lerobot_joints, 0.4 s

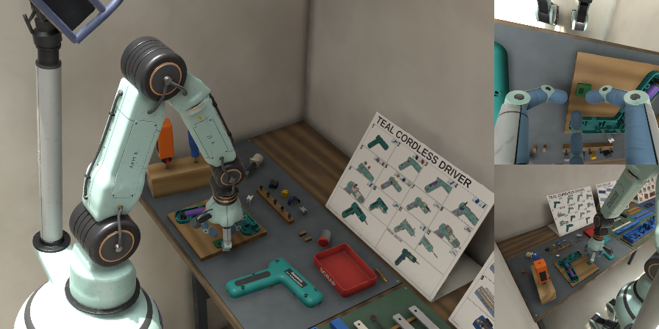R joints -4 8 141 18 22 -83, 282 53 46, 1 13 -99, 34 93 12, 31, tips 0 -24 133, 20 12 133, -20 11 132. Torso joints 256. Base. Camera -339 -1124 1263, 41 69 -59, 86 -51 0
{"j1.pos": -4.0, "j2.pos": 8.4, "j3.pos": 141.0, "j4.pos": 18.3, "j5.pos": 21.7, "j6.pos": -83.1, "grip.pos": 22, "thumb_x.pos": 0.0, "thumb_y.pos": -23.6, "thumb_z.pos": 132.9, "index_x.pos": 20.4, "index_y.pos": 11.8, "index_z.pos": 132.5, "middle_x.pos": -19.9, "middle_y.pos": 11.4, "middle_z.pos": 132.5, "t1.pos": 255.7, "forward.pos": 0.0, "left.pos": 0.0, "turn_left.pos": 0.0}

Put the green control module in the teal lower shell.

{"j1.pos": -1.9, "j2.pos": 9.2, "j3.pos": 140.4, "j4.pos": 23.5, "j5.pos": 22.4, "j6.pos": -107.4, "grip.pos": 22, "thumb_x.pos": 0.0, "thumb_y.pos": -23.5, "thumb_z.pos": 132.6, "index_x.pos": 20.6, "index_y.pos": 12.0, "index_z.pos": 132.7, "middle_x.pos": -20.2, "middle_y.pos": 11.9, "middle_z.pos": 132.2, "t1.pos": 255.7, "forward.pos": -0.1, "left.pos": -0.1, "turn_left.pos": 0.0}
